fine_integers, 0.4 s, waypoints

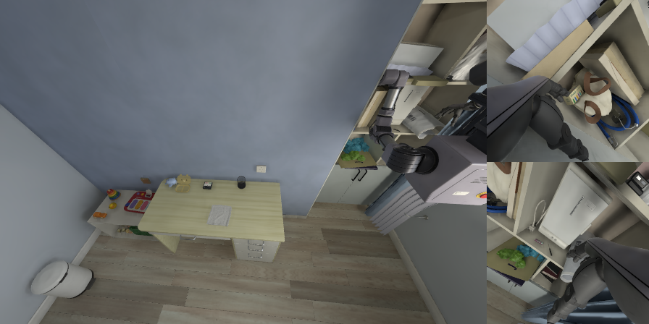R 515 -347 1426, 0 0 -100, 100 0 0, 96, tips 15 -12 123, 26 105 124, 5 106 125, -16 106 122, -40 102 103. L 636 170 1538, 27 10 -96, -96 15 -25, 96, tips 15 11 123, 26 -104 125, 5 -101 126, -16 -104 122, -40 -102 103. Base. Camera -540 882 2035, 70 8 -71, 8 -100 -3
51456,-34652,142622,-22208,-22200,34,9600,1501,-1205,12306,2592,10542,12444,500,10633,12532,-1610,10618,12174,-3972,10202,10319,63644,16962,153830,-18783,21668,-1519,9600,1517,1059,12316,2573,-10357,12506,500,-10052,12609,-1592,-10418,12152,-3976,-10220,10304,0,0,0

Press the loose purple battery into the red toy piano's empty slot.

51762,-34578,142777,-22219,-22215,-14,9600,1499,-1201,12307,2591,10539,12445,500,10631,12533,-1610,10615,12175,-3972,10200,10320,64525,16918,153275,-19229,21951,-1122,9600,1517,1259,12316,2573,-10557,12506,500,-13249,11435,-1696,-11851,11641,-4082,-10644,10089,23,-34,-9
